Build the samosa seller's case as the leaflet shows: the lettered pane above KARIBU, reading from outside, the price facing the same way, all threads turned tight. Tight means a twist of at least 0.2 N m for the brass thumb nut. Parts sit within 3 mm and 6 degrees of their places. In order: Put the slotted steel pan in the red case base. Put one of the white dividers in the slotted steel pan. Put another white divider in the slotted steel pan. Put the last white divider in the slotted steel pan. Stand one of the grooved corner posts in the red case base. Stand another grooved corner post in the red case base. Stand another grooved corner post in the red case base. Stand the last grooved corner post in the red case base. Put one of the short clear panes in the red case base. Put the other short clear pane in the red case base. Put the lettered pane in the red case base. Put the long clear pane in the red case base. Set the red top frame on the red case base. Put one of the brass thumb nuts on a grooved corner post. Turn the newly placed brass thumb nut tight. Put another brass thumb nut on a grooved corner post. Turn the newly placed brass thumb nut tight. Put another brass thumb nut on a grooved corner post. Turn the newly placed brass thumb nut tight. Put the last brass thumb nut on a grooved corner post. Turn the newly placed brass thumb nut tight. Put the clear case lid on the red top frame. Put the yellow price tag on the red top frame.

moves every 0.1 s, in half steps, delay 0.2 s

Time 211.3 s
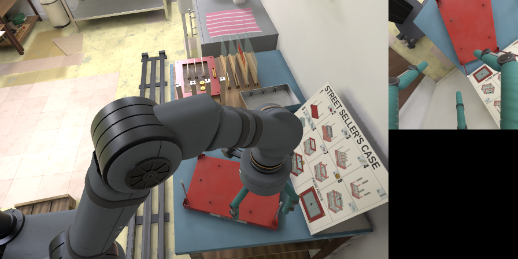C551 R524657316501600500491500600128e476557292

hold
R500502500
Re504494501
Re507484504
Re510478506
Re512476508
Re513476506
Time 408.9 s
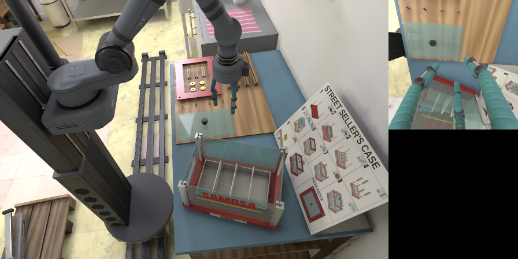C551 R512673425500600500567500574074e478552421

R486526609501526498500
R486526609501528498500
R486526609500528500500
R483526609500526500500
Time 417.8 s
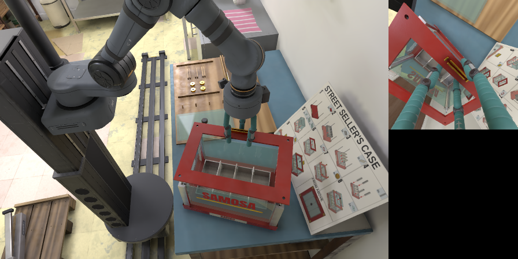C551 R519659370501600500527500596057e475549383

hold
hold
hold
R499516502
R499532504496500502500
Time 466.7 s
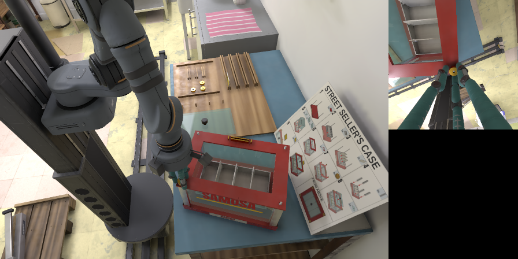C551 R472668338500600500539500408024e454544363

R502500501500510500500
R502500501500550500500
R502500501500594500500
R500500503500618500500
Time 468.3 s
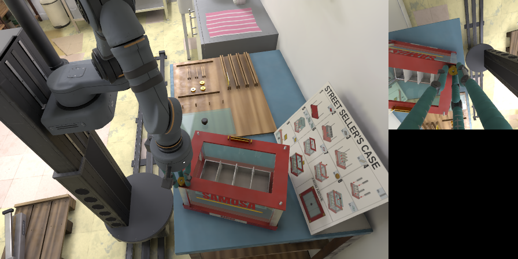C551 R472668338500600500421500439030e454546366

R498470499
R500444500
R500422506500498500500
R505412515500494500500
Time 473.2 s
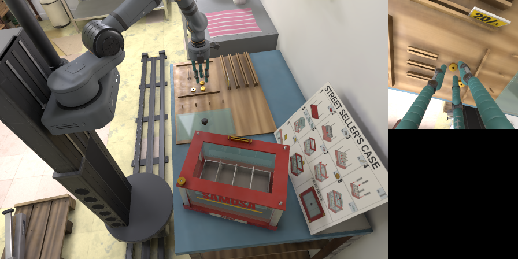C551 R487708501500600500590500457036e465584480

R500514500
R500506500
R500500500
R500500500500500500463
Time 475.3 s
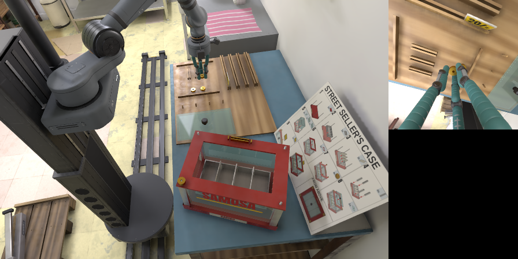C551 R489698497500600500593500462022e464575476

R533468400500460500500
R535466398500460500500
R536466399499460502500
R536466399499460502500
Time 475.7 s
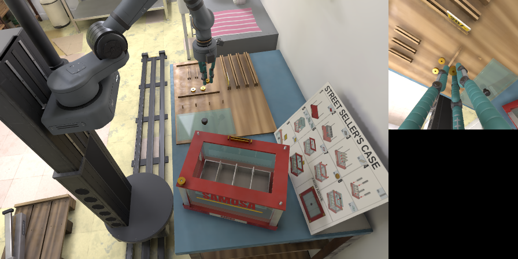C551 R495691478500600501599500487022e471566462

R535466398499460502500
R535468398500460500500
R535468398500458500500
R536466399500458500500
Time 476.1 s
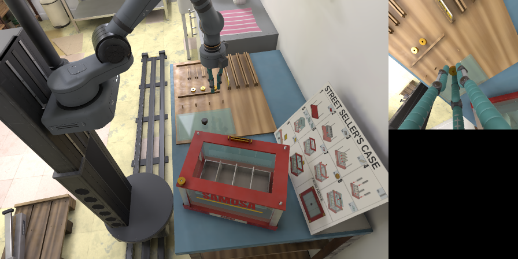C551 R504683453500600501598500520022e477558440

R536466399500460500500
R536466399500460500500
R536466399498460499500
R538466401498460499500
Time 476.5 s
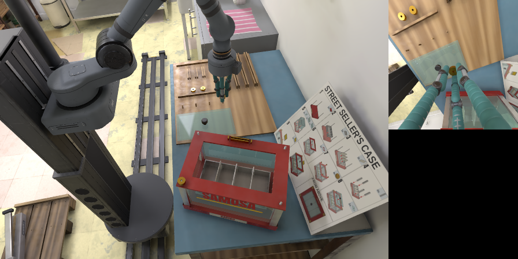C551 R511676431500600501587500549022e479553423

R536468399499460502500
R538468398500458500500
R538468398500458500500
R536466399500460500500
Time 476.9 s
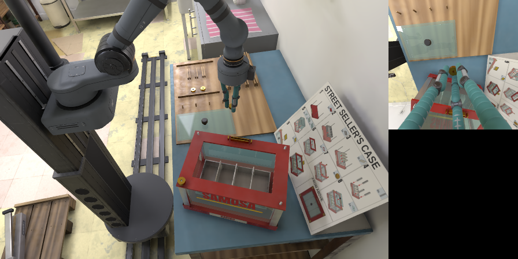C551 R519669410499600500569500572022e480552407

R535466401500460500500
R536468399501460498500
R536468399501460498500
R538468398498460499500
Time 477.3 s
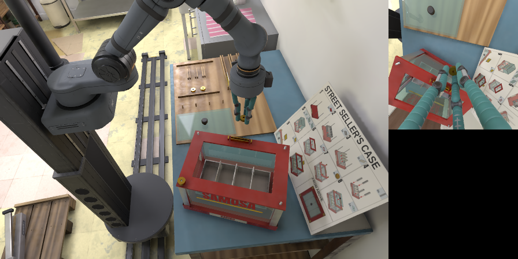C551 R527661388499600501544500590022e481553392

R538466401498460499500
R535470404500460500500
R531478418501466498500
R525490434500474497500
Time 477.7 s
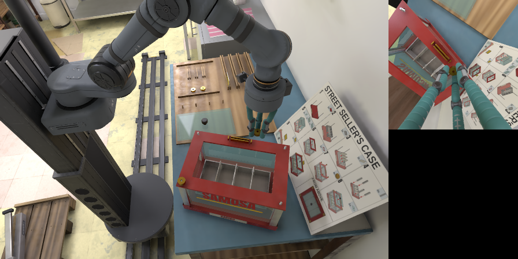C551 R534655368499600500520500598022e482556381

R515512458498482499500
R508530481
R505524494498496499500
hold
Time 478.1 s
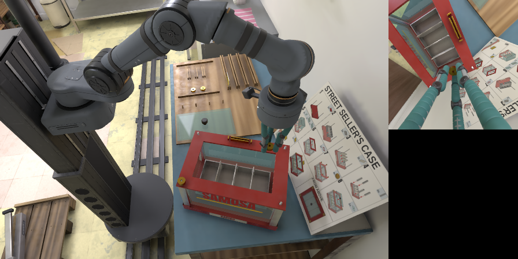C551 R539653354499600501500499600022e485563371

hold
hold
hold
B500491500
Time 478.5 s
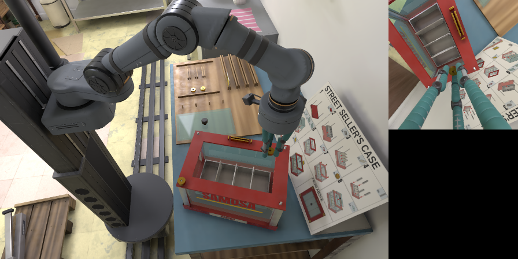C551 R539656353500600500498500600022e486565371

R500500500 B500477500
B500461500
B500450500
B500445499
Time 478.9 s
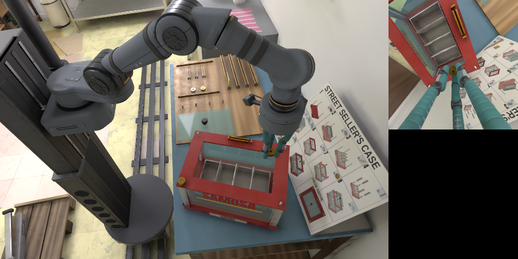C551 R540656350500600499498501600022e486564367

B499447499
B499454500
B500466500
B500483500
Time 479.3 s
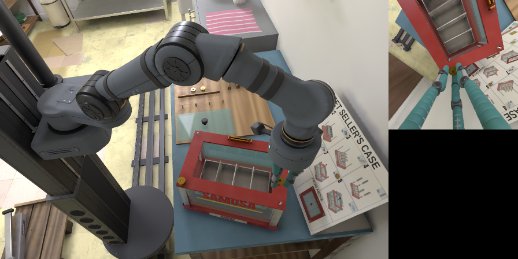C551 R541656326500600501498499600022e488565344

hold
hold
hold
hold
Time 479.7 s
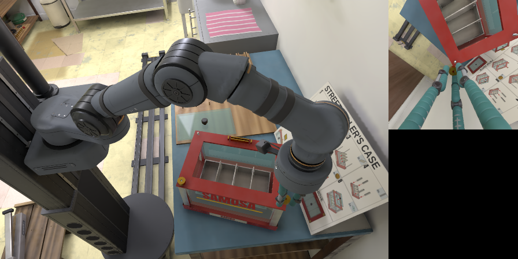C551 R542656316500600501498499600022e489565334

hold
hold
hold
hold
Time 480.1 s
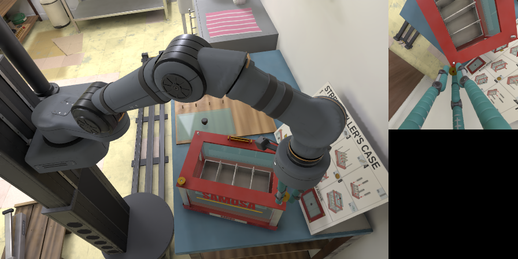C551 R542656317500600500498500600022e489565335

hold
hold
hold
hold
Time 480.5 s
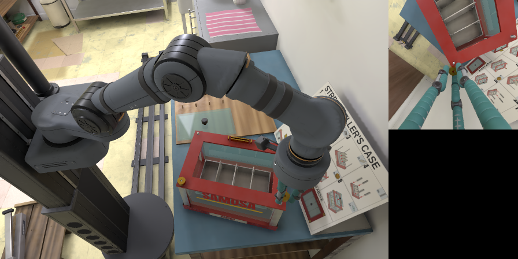C551 R542656318500600500498500600022e489565335

hold
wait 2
R499516502
R499532504
R499538504
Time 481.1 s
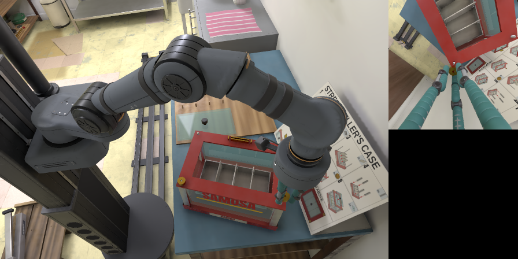C551 R542656317500600500498500600022e489565335

R499532502
R499522502
R497514500500492500500
R500508500500454500500
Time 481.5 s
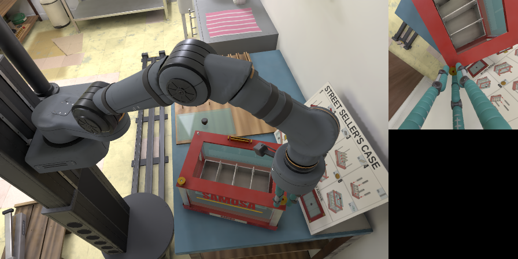C551 R542664318500600500498500600022e490567335

R500502500500414500500
R499500502501394498500
R498500499501390498500
R498500499500388500500
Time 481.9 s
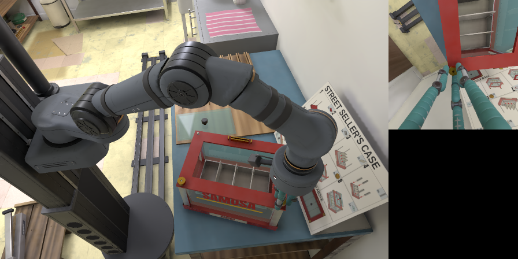C551 R542665318500600500456500590022e491567335

R500500500502388501500
R500500500502390501500
R502502501500390500500
R499502502500388497500
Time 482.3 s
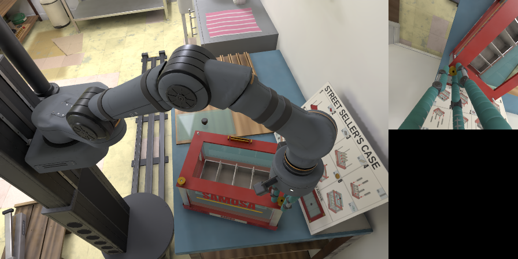C551 R542665318500600501402500519022e490568332

R499502502501396498500
R497502500502434501500
hold
hold
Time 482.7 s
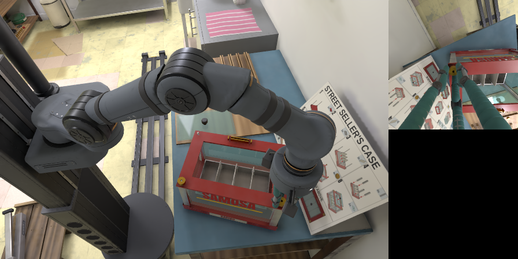C551 R542666318500600500412500452022e490569331

hold
R497504500500500500500
R497508500500508500500
R497508500500550500500
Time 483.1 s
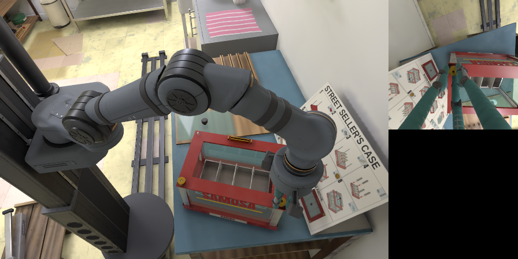C551 R542666318500600500413500450022e490569331

R497504500500596503500
R497504500500618503500
R499504502499622502500
R499504502499622502500
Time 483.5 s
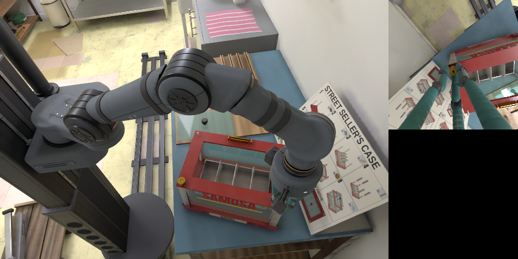C551 R542667318500600500400500493022e490569332

R499504502502622501500
R499504502502622501500
R499504502499622502500
R499504502499622502500
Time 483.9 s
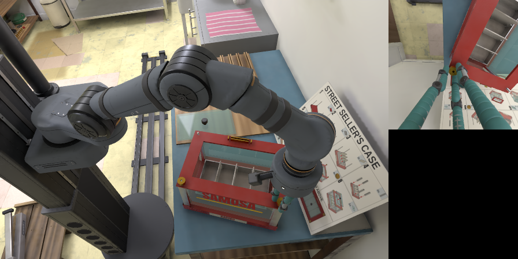C551 R542667318500600500432500573022e491568333

R499504502500622503500
R499504502502622501500
R500504500500622500500
R500504500499622502500
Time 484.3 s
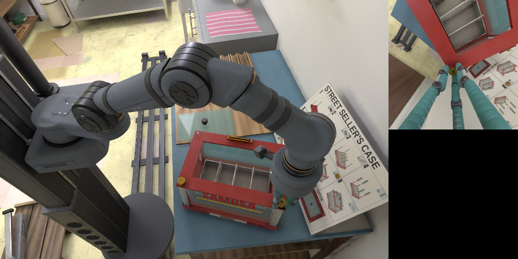C551 R542667318500600500513500599022e491568335

R500504500499622502500
R500504500499622502500
R500504500500622500500
R500504500500622500500
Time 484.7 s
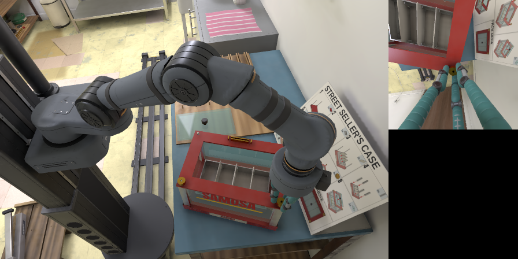C551 R542667318500600500585500552022e492569337

R498504499499622502500
R498504499499622502500
R498504499499622502500
R498504499500622503500
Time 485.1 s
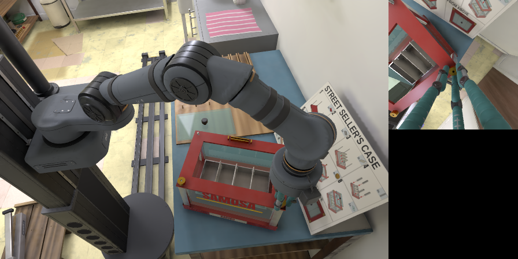C551 R542667318500600500595500467022e492570339

R497504500500622503500
R497504500499622502500
R497504500499622502500
R497504500500622503500
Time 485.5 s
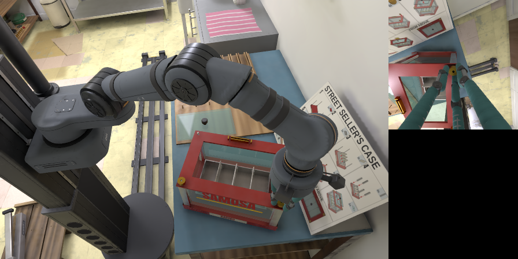C551 R542667318500600500534500406022e492572341

R497504500499614502514
R497504500499572502500
R497504500500528503500
R500502500500506500500
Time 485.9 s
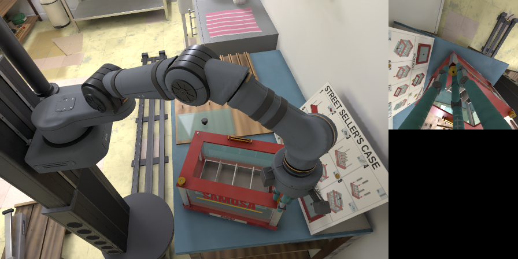C551 R542667318501600500455500411024e492574343

hold
hold
hold
hold
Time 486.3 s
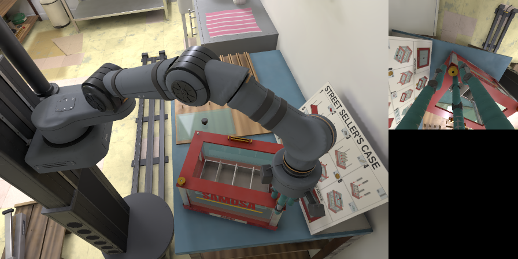C551 R542668318500600500450500413036e492575343

hold
R500498500500452500500
R500498500500402500500
R500500500502382501500
R498500499500382500500
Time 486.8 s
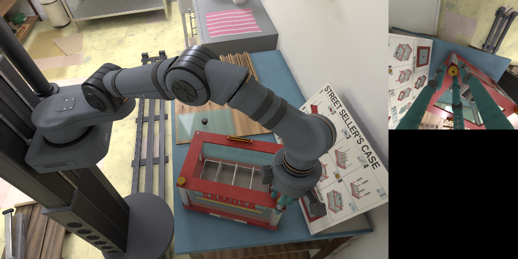C551 R542667318500600500462500408036e492575343

R498500499501382498500
R500498500501380498500
R500498500501380498500
R500500500500382500500
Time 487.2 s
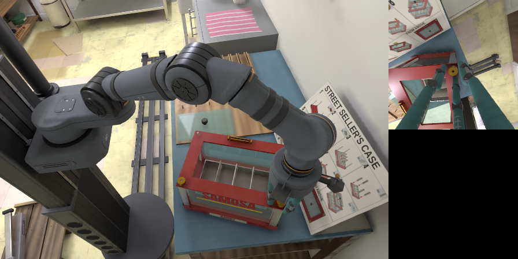C551 R542667318500600500547500412036e492572341

R500500500500382500500
R500500500502380501500
R500500500503380500500
R501500498501382498500
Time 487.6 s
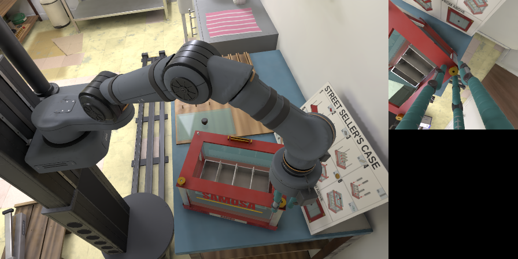C551 R542667318500600500600500491036e492570339

R500498500501382498500
R499500502500380500500
R500500500500380500500
R501500498502382501500
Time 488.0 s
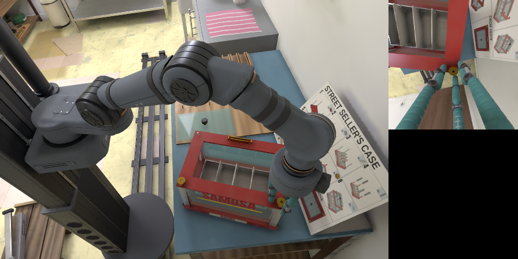C551 R542667318500600500577500564036e492569337

R500500500503382500500
R500500500501380498500
R500498500501380498500
R500498500500380500500
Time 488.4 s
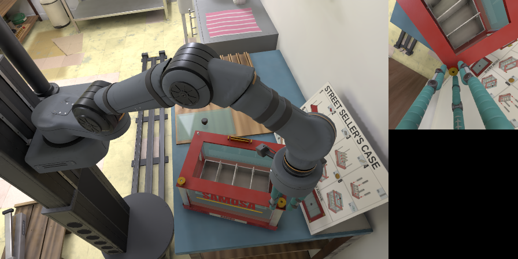C551 R542667318500600500499500600036e491568335

R500500500500382500500
R500500500500382500500
R500500500500382500500
R500500500502380501500
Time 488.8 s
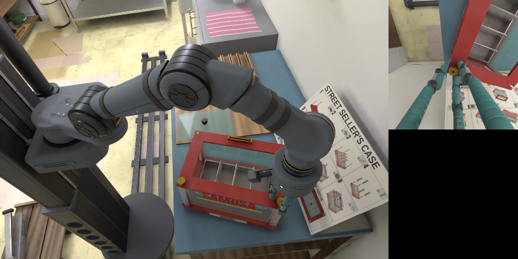C551 R542667318500600500422500563036e491568333

R500500500502380501500
R500500500501390498463
R500500500501430498500
R498500499500474500500
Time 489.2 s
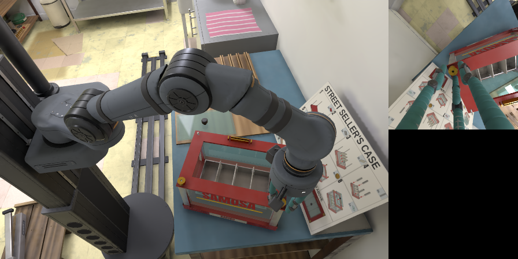C551 R542667318500600500405500469036e490569332

R500500500
hold
hold
R498500499500508500500
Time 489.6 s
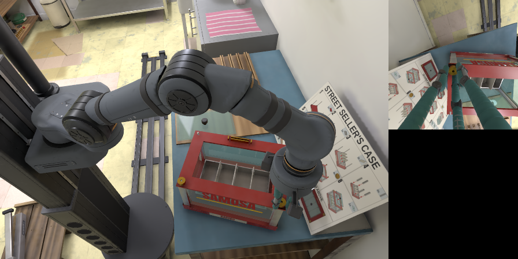C551 R542667318500600500413500450023e490569332

R498500499500550500500
R498500499500594500500
R497500500499616502500
R497500500499620502500
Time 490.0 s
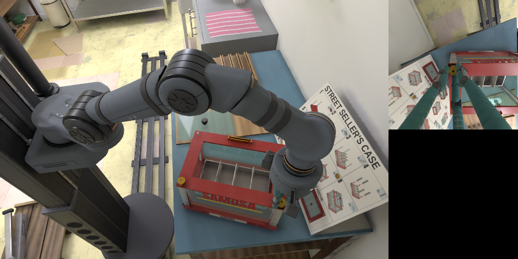C551 R542667318500600500407500464022e490569332

R497500500500620500500
R497500500500618500500
R497500500499620502500
R497500500500620503500
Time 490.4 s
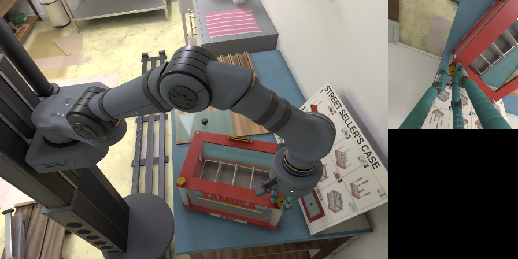C551 R542667318501600500412500547022e490568333

R497500500500620503500
R497500500499620502500
R497500500499620502500
R497500500500618500500
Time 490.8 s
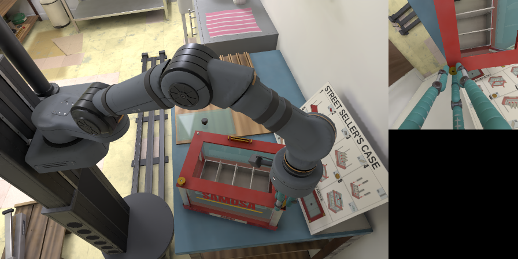C551 R542667318500600500492500600022e491568335

R499500502500620500500
R499500502500620503500
R499500502499620502500
R499500502499620502500
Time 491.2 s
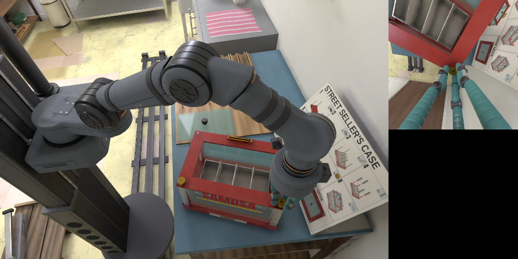C551 R542667318501600500564500577022e491569337

R499500502500618500500
R499500502499618502500
R499500502499620502500
R499500502500620500500
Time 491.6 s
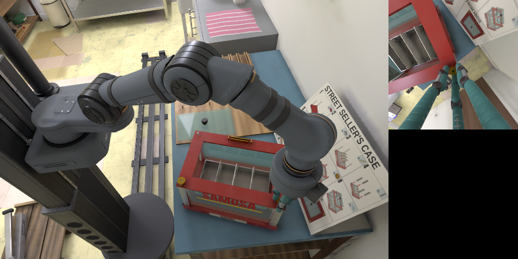C551 R542667318500600500600500499022e492570339

R499500502499618502500
R500502500499618502500
R500502500500620500500
R500502500499620502500
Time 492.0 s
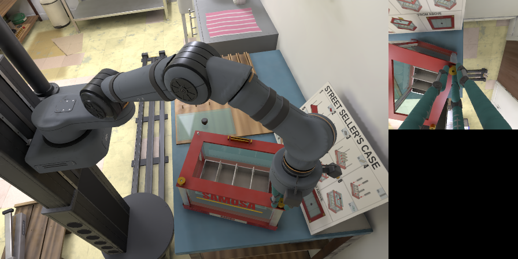C551 R542667318500600500554500416022e492572341

R500502500499620502500
R500502500499610502514
R500502500500570500500
R500500500500526500500
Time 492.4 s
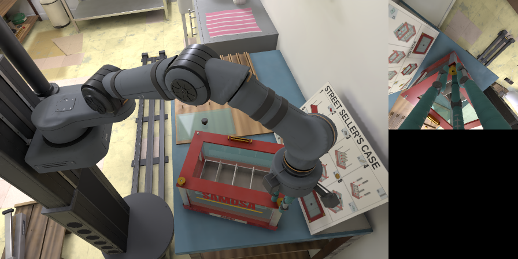C551 R542667318500600500479500402022e492574343

hold
hold
hold
R501500498500450500500
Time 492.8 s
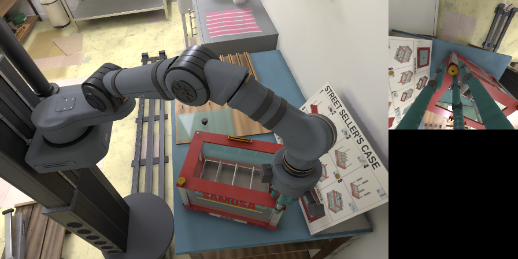C551 R542667318500600500449500414036e492575343

R500500497500402500500
R498500499500382500500
R500500500501380498500
R502500501501380498500
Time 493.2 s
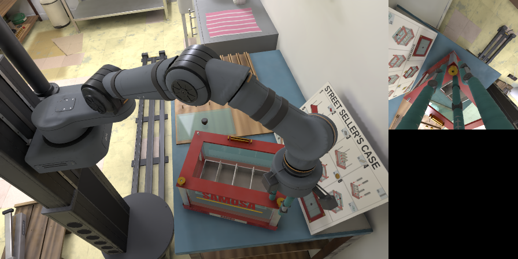C551 R542667318500600500504500400036e492573342

R500500500500382500500
R500500500500380500500
R500500500503380500500
R500500500503380500500
